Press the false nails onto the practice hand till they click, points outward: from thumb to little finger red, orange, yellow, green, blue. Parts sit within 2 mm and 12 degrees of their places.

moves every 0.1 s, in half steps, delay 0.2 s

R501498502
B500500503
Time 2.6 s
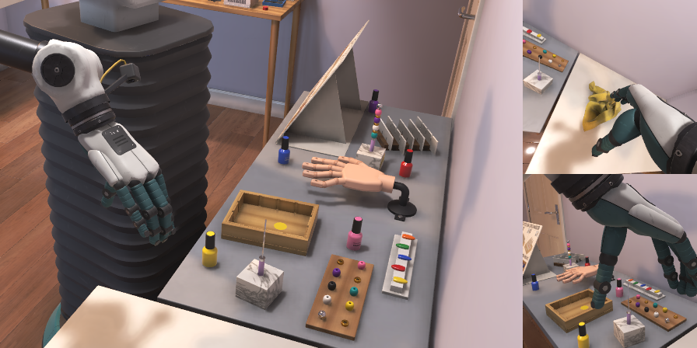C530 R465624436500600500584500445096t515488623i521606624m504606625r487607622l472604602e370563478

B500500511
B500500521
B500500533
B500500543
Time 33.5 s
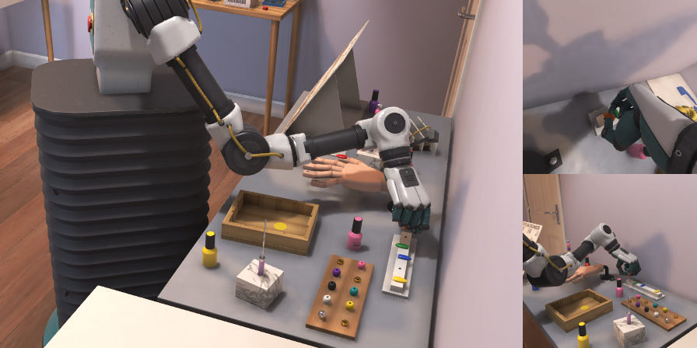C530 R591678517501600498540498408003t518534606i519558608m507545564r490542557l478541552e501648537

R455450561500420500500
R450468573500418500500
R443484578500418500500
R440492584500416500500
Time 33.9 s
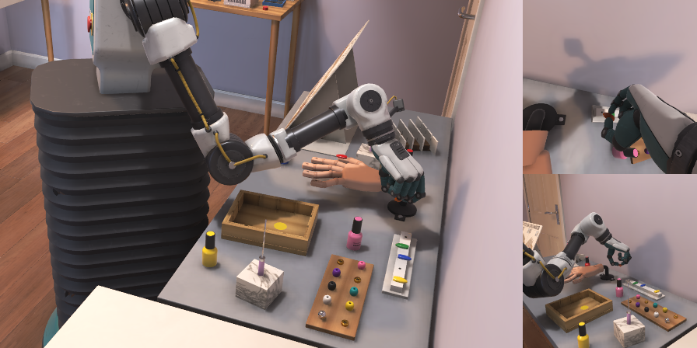C530 R584665528502600498582497442003t518534606i519558608m507545564r490542557l478541552e490654533

R439498587502414499500
R439498587503416501500
R440498584501416502500
R441498586501416502500
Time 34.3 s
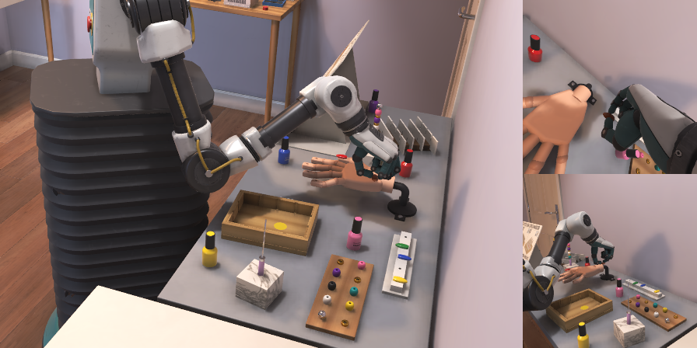C530 R574664542503600499599497488003t518534606i519558608m507545564r490542557l478541552e481657532

R441500586501416502500
R439500587503416501500
R441504586503416501500
R443508583501418502500
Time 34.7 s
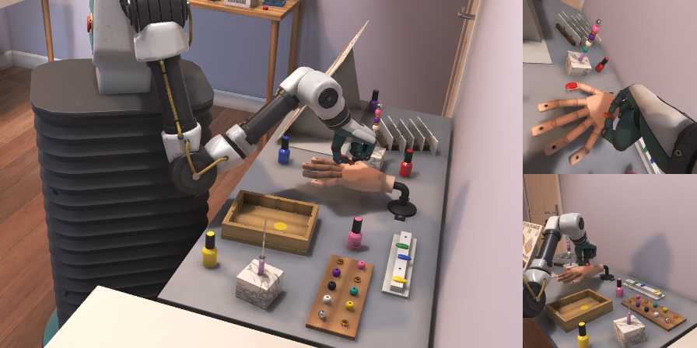C530 R563664559503600500590497544003t518534606i519558608m507545564r490542557l478541552e475658533

R450514575501426502500
R457516562501440502500
R469514545501456502500
R482508527501474502500
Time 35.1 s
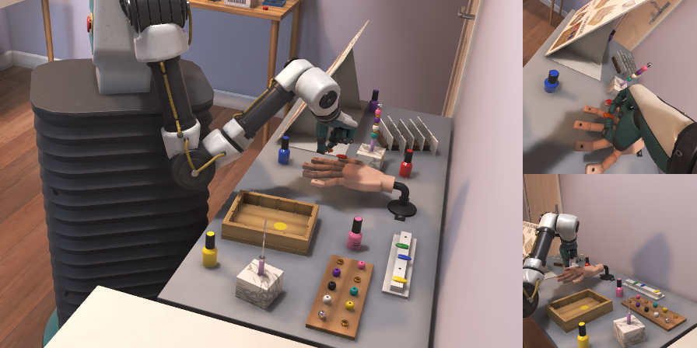C530 R552665574502600502554497584003t518534606i519558608m507545564r490542557l478541552e474659540

hold
hold
hold
R498498501500500500500
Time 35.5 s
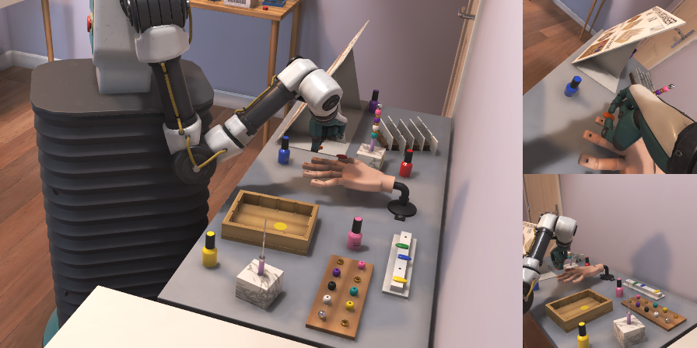C530 R548668581501600503535497594003t518534606i519558608m507545564r490542557l478541552e474659545

hold
R496504500
R496512500
R495520498
R496520500
